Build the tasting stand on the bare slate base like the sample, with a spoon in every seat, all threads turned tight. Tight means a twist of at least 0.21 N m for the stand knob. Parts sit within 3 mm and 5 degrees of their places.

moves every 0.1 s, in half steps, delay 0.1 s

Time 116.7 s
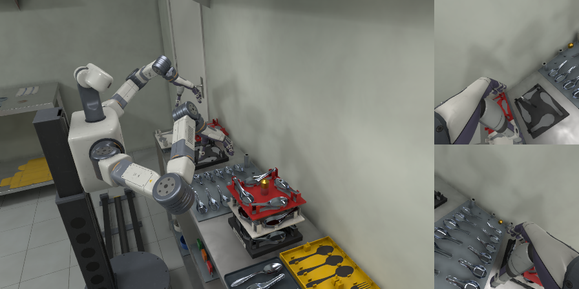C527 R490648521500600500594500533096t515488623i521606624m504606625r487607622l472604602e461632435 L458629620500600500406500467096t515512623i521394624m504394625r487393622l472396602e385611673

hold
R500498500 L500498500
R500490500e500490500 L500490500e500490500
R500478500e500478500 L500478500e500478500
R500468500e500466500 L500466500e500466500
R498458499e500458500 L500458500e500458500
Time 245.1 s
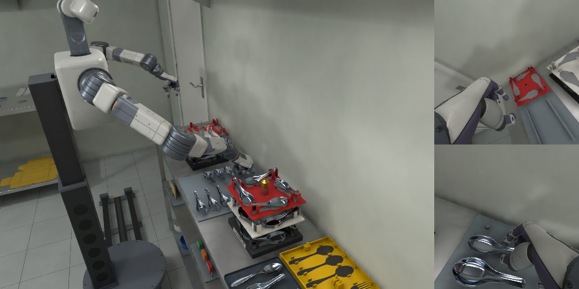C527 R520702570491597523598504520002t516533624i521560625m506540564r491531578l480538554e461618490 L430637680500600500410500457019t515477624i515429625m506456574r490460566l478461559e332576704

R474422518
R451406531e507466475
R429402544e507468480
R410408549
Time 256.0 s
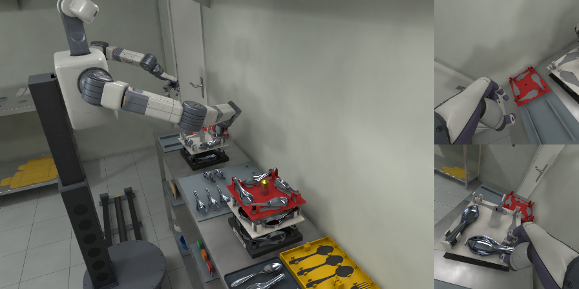C527 R490679609479597491477504597001t515534624i521560626m505541564r491531578l479538555e471608523 L430637680500600500410500457019t515477624i515429625m506456574r490460566l478461559e332575704

hold
hold
Rr501499500
hold
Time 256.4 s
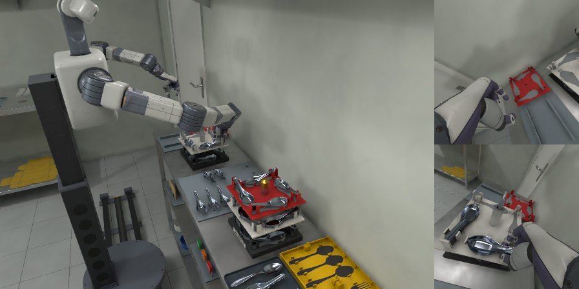C527 R490680609479597491477504597001t515534624i521560626m505541564r491531578l479538555e470609523 L430637680500600500410500457019t515477624i515429625m506456574r490460566l478461559e332575704

hold
hold
Rt499492500i495507500m501502509r499509490l500501504
hold
R500498500t500493500i496506500r499507493l500501504
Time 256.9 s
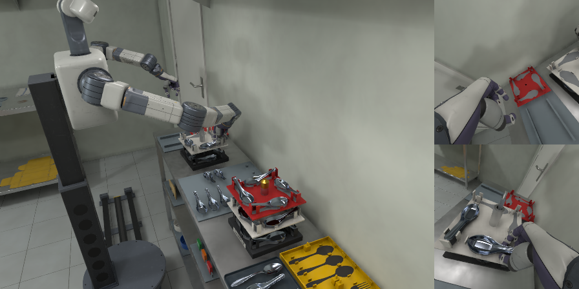C527 R490680609479597491477504597006t515531624i519563626m506541569r491535571l479538557e470609523 L430637680500600500410500457019t515477624i515429625m506456574r490460566l478461559e332575704

R500494500i497502500m500502503r499503498
R500478500r499502498
R500462497m500501501r500501499
R500442487500506500500
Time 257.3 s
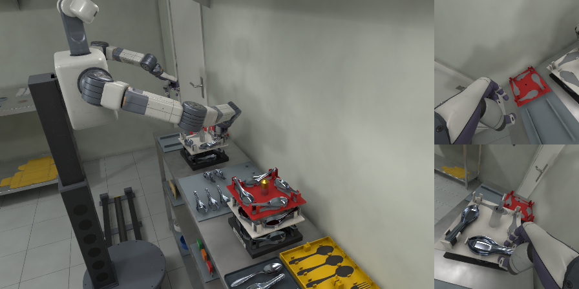C527 R490678609479597491478504597014t515526624i515567626m506543574r490540567l479539559e471608523 L430637680500600500410500457019t515477624i515429625m506456574r490460566l478461559e332575704

R502434471500516497500
R506434446502532494500e512450401
R506442419502548491500
R509440386501566488500
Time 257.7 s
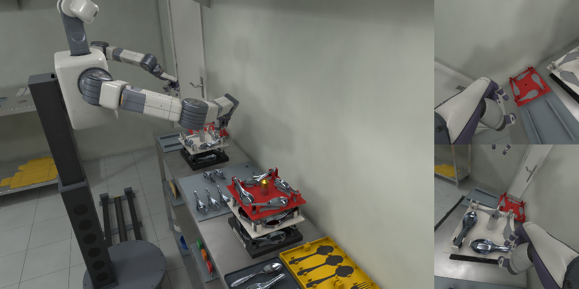C527 R491666602481598494492504600014t515526624i515567626m506544574r490540567l479539559e473601512 L430637680500600500410500457019t515477624i515429625m506456574r490460566l478461559e332575704

R508434365500580487500
R505430358500586487500
R503428361500586487500
R504430367497584488500
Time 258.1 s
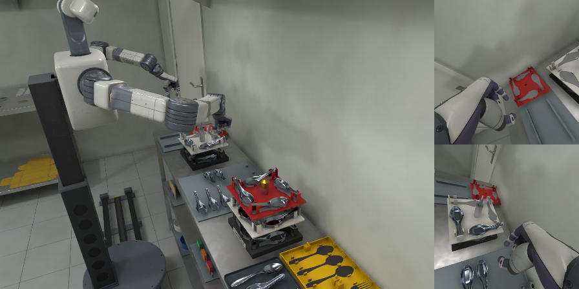C527 R493653577489599503543502590014t515526624i515567626m506544574r490540567l479539559e467588480 L430637680500600500410500457019t515477624i515429625m506456574r490460566l478461559e332575704

R507434372494580488500
R508442388492572491500
R508454408492558494500
R506468436492542497500
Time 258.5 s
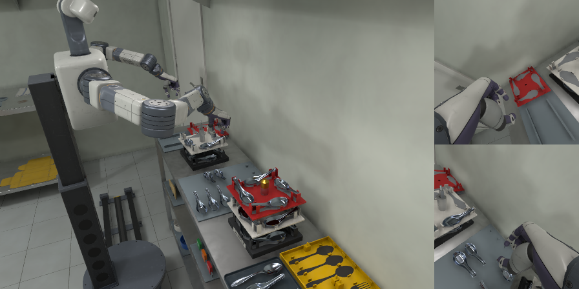C527 R494641553498600503582499558014t515526624i515567626m506544574r490540567l479539559e453582459 L430637680500600500410500457019t515477624i515429625m506456574r490460566l478461559e332575704

R504480458494528498500
R504490478496514499500
hold
hold
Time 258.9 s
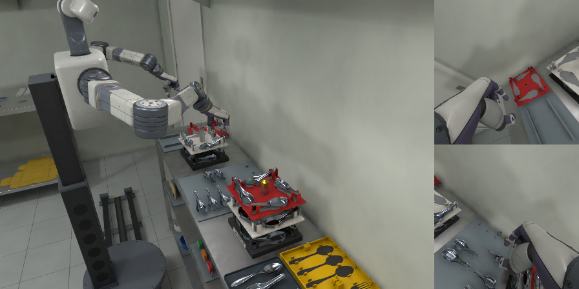C527 R495637546500600500590499543014t515526624i515567626m506544574r490540567l479539559e449580455 L430637680500600500410500457019t515477624i515429625m506456574r490460566l478461559e332575704

R500500500500500500500
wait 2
B500498500
B499491500
B498481499
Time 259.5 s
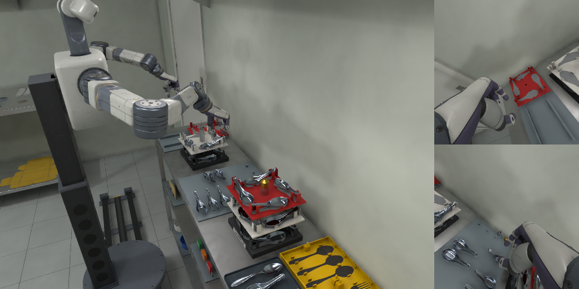C527 R495637546500600500590499543014t515526624i515567626m506544574r490540567l479539559e449580454 L430637680500600500410500457019t515477624i515429625m506456574r490460566l478461559e332575703

B498469499
B497459499
B495450499
B495443499
